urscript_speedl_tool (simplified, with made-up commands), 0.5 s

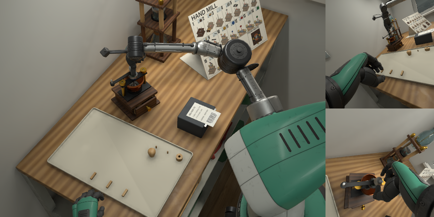R -122 951 966, 0 100 1, -12 -1 99, 19, tips 17 23 107, 17 71 108, 6 44 74, -10 40 65, -22 39 59. L -201 1036 453, 13 83 54, 20 51 -84, 16, tips 15 -32 124, 21 -62 125, 4 -62 125, -13 -63 122, -28 -65 109. Base. Camera 2004, -1 78 63, 100 1 0

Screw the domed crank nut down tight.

right: speedl(in_tool([0.003, 0.002, 0.002, 0.01, -0.01, -1.97]), a=5)
right: rq_move(204)
right: set_thumb([0.000, 0.000, 0.000])
right: set_index([0.000, 0.000, 0.000])
right: set_middle([0.000, 0.000, 0.000])
right: set_ring([0.000, 0.000, 0.000])
right: set_little([0.000, 0.000, 0.000])
left: speedl(in_tool([0.000, 0.000, 0.000, 0.00, 0.00, 0.00]), a=5)
left: rq_move(213)
left: set_thumb([0.000, 0.000, 0.000])
left: set_index([0.000, 0.000, 0.000])
left: set_middle([0.000, 0.000, 0.000])
left: set_ring([0.000, 0.000, 0.000])
left: set_little([0.000, 0.000, 0.000])
set_base([0.000, 0.000, 0.000])
